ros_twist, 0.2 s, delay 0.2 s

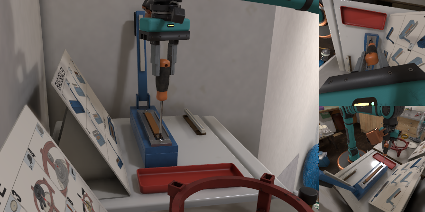R 684 -192 257, 1 0 -100, 98 19 1, 31. Camera 975 570 429, -33 -89 -31, -94 34 2

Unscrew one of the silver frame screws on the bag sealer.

twist: {linear: {x: -0.004, y: -0.003, z: -0.030}, angular: {x: -0.02, y: -0.01, z: -0.53}}
gripper: {position: 0.022}
